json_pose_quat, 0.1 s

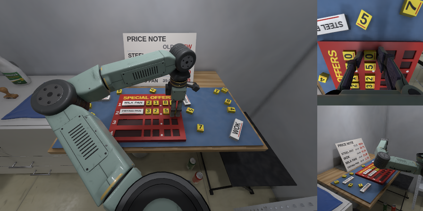R 614 -40 51, 0 0 -100, -100 -9 0, 41. Base. Head 4 46. Camera 237 6 460, 69 5 -72, 8 -100 0
{"arm": {"position": [0.614, -0.040, 0.051], "rotation": [0.000, 0.739, -0.674, 0.002], "gripper": 0.041}, "base": [0.000, 0.000, 0.000], "head": [0.076, 0.800]}

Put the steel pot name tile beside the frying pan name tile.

{"arm": {"position": [0.616, -0.041, 0.068], "rotation": [0.000, 0.759, -0.651, 0.002]}}
